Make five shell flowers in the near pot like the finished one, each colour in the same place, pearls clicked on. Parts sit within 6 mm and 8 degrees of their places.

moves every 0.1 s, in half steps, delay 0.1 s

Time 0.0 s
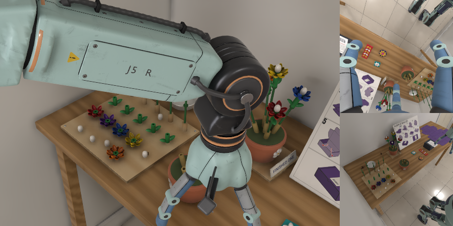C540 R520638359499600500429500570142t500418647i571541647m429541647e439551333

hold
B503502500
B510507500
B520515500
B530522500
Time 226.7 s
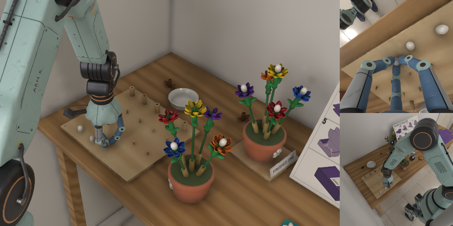C540 R460712475500600500526500597009t500488647i511506647m489506647e451574431

R503478499
R508458497497500501500
R525436495496500503500
R545424492493500505500
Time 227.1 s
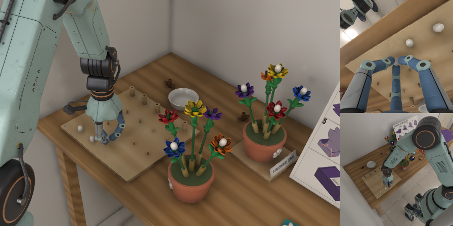C540 R461706475499600499526501597009t500488646i511506646m489506647e451569426

R560422489490500506500
R568426486489500508500
R575430485489500508500
R578434484489500508500
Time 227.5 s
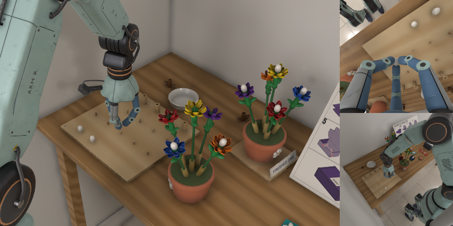C540 R472691472495600494526507596009t500488646i511506646m489506647e453565419

R581440484487500507500
R581442484487500507500
R584444483487500507500
R585444484489500508500
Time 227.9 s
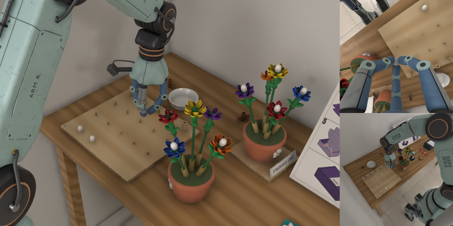C540 R490677468489598486525517595009t500488646i511506646m489506647e459565416

R585446484489500508500
R586448482487498507500i494496497m508498496
R587448480487498507500
R587450480489500508500
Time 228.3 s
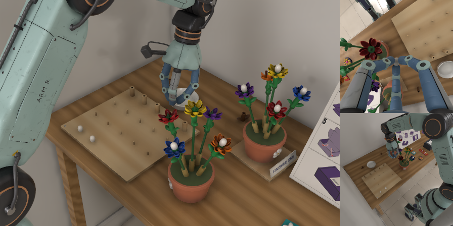C540 R508665464483596478524526594009t500488646i511506646m489506647e467570417

R585456479490500506500
R579464478491500504500
R559484479494500503500
R536504483
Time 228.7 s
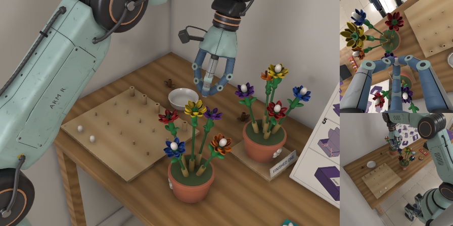C540 R526655459477593471522534592009t500488646i512506647m489507646e477578419

R517508489
hold
hold
R499500502m507496496
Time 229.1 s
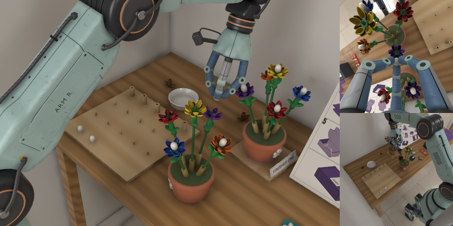C540 R531655456477592470522535591009t500488646i512506647m489507646e480581419

R499502502
R496514495498500499500
R491526491
R492524494
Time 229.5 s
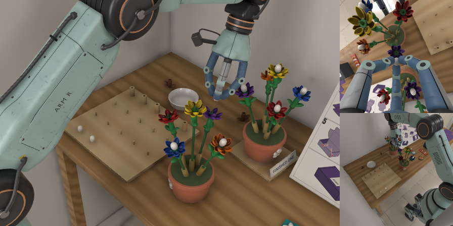C540 R531657456477592469522535591009t500488646i512506647m489506646e480581419

R494518495
R497514496
R498512495
R497512496
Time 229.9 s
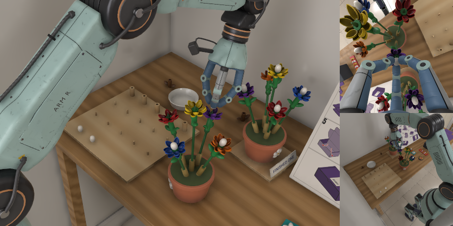C540 R529661455477592469522536591009t500488646i512506647m489506646e480580418

R497510496
R497506496
hold
R500500500
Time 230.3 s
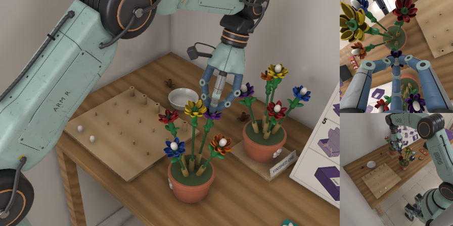C540 R529663454477592469522536591009t500488646i512506647m489506646e479580418

hold
R500502500t500506497i491495495m508496495
R498510499t500510495i486492492m513493492
R496518495t500512494i484491490m516492490
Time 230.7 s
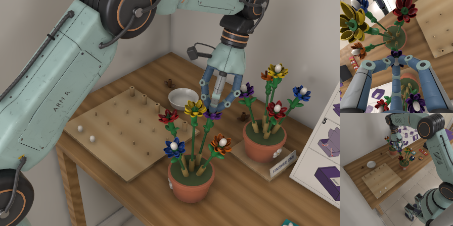C540 R529663454477592469522536591009t500488646i512506647m489506646e479580418

R493522492
R492528489m515492491
R494528490m515491491
hold
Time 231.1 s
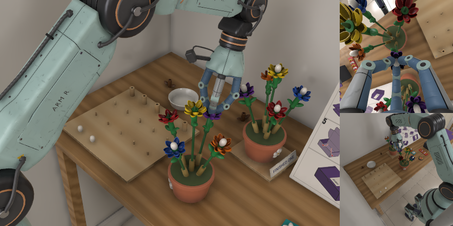C540 R528665453478593470522535591008t500489645i511506645m490506645e479579418

hold
R495524493
R499512497
R501498503
R503488504
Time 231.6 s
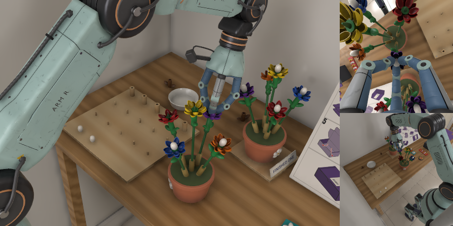C540 R528664453478593470522535591008t500489646i511506645m490506645e479579418

R504482505
R504486505t500512494
hold
Rm516492491
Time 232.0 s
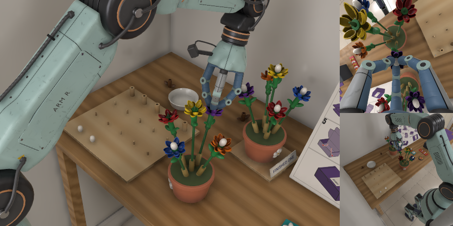C540 R529662454477592469522536591008t500488646i511506646m489505646e479580418

hold
hold
R497508496
R496514495t500509495i488493493m512493493
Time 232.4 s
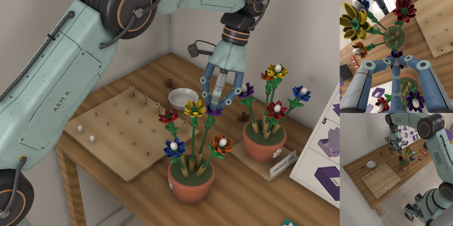C540 R529662454477592469522536591008t500488646i511506646m490506646e479580418

R497510496t500503499i496498498m504498498
Rt500499500i501501500m499501500
Rt500497500i503502500m497502500
hold
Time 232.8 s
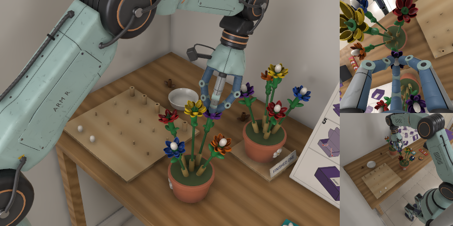C540 R529664454477592469522536591011t500487646i512507646m488507646e479580418

hold
Rt500498500
Rm499501500
hold
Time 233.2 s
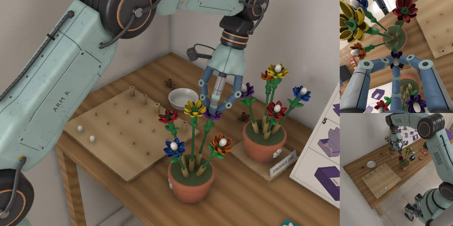C540 R529664454477592469522536591015t500484646i514508646m486508646e479580418

hold
R503484506t500495501i504503501m496503501
R505468512i505503501
R492462520t500496500
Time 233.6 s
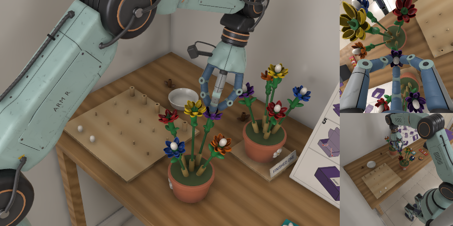C540 R529660455477592469522536591023t500480647i517510647m483510646e479580418

R474466529503498499500m498501500
R444490534506494497500
R420516532509494496500
R408534529510492494500
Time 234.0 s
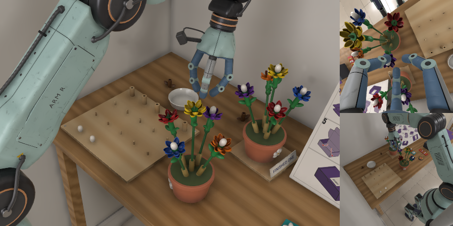C540 R521657461480594472520532592027t500479646i519511647m482511647e475577419

R408542524512492495500
R408546524512492495500
R409548522513492493500
R410550521513492493500
